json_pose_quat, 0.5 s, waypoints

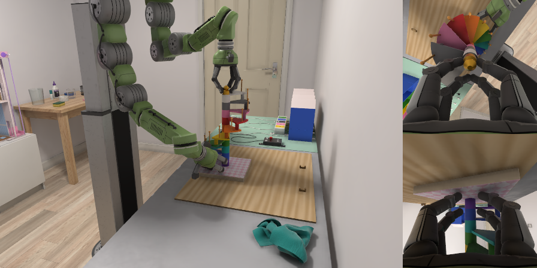R 468 -147 830, 20 76 -61, -97 26 0, 28, tips 18 -21 146, 18 22 145, -18 22 146, -18 -22 146. L 477 -65 1121, 0 0 -100, -89 -46 0, 20, tips 19 18 146, 18 -18 146, -18 -3 146, -18 7 146. Base. Camera 762 -1156 1310, -32 89 -31, 94 33 -1
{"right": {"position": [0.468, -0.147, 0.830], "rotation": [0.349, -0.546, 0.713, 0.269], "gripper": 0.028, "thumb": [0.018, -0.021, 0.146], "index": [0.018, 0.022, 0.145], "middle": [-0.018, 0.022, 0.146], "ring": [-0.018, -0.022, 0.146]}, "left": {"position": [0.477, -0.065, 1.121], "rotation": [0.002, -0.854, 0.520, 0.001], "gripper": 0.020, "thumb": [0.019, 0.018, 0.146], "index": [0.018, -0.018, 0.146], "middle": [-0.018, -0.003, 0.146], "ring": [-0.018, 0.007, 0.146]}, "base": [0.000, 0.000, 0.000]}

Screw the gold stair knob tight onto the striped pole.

{"right": {"position": [0.466, -0.146, 0.824], "rotation": [0.348, -0.548, 0.712, 0.268], "thumb": [0.018, -0.022, 0.146], "index": [0.018, 0.022, 0.147]}, "left": {"position": [0.488, -0.064, 1.120], "rotation": [0.002, -0.663, 0.748, 0.001], "gripper": 0.005, "thumb": [0.019, 0.006, 0.142], "index": [0.018, -0.002, 0.140], "middle": [-0.018, 0.014, 0.137], "ring": [-0.018, -0.010, 0.138]}}
